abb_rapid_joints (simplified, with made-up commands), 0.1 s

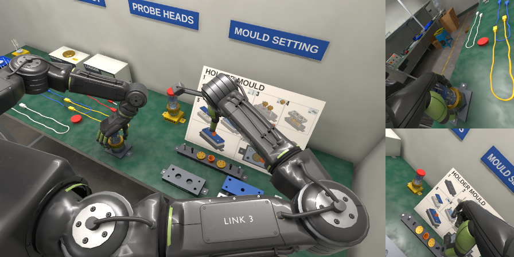R joints 99 73 -92 121 68 -69 51, 466 -291 225, 0 0 -100, 100 5 0, 28, tips 16 17 106, 16 76 108, 6 44 74, -10 41 66, -21 39 59. L joints 85 5 -108 74 101 -107 -163, 420 64 59, 0 1 -100, 60 -80 -1, 52, tips 15 -17 124, 21 -84 125, 3 -84 125, -13 -76 121, -28 -78 110. Torso joints 422. Camera -38 -373 738, 65 20 -73, 31 -95 2
T_ROB_R: MoveAbsJ [99.3,72.5,-92.3,121.3,68.0,-69.1,50.5], v10, fine, tool0;
T_ROB_R: g_MoveTo 27.6;
T_ROB_R: Set_thumb [16.0,17.4,106.4];
T_ROB_R: Set_index [16.2,76.4,107.6];
T_ROB_R: Set_middle [6.3,43.7,73.9];
T_ROB_R: Set_ring [-10.1,40.6,66.3];
T_ROB_R: Set_little [-21.2,39.4,59.3];
T_ROB_L: MoveAbsJ [85.4,4.7,-107.9,74.1,100.9,-107.1,-163.4], v10, fine, tool0;
T_ROB_L: g_MoveTo 52.1;
T_ROB_L: Set_thumb [15.0,-16.7,124.1];
T_ROB_L: Set_index [21.0,-84.1,125.1];
T_ROB_L: Set_middle [3.3,-83.5,125.2];
T_ROB_L: Set_ring [-12.6,-75.5,121.4];
T_ROB_L: Set_little [-27.8,-77.7,109.6];
Set_torso [422.0];

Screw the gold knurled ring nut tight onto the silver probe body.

T_ROB_R: MoveAbsJ [99.3,72.6,-92.3,121.3,68.0,-69.0,50.5], v10, fine, tool0;
T_ROB_R: g_MoveTo 27.8;
T_ROB_R: Set_thumb [15.9,17.4,106.4];
T_ROB_R: Set_index [16.3,76.8,107.6];
T_ROB_R: Set_middle [6.3,43.7,74.0];
T_ROB_R: Set_ring [-10.2,40.6,65.8];
T_ROB_R: Set_little [-21.4,39.8,59.0];
T_ROB_L: MoveAbsJ [85.8,4.4,-108.4,74.4,100.9,-107.0,-164.0], v20, fine, tool0;
T_ROB_L: g_MoveTo 59.8;
T_ROB_L: Set_thumb [14.8,-13.2,124.0];
T_ROB_L: Set_index [21.1,-87.8,125.1];
T_ROB_L: Set_middle [3.6,-87.2,125.2];
T_ROB_L: Set_ring [-12.6,-80.0,121.4];
T_ROB_L: Set_little [-27.7,-82.1,109.5];
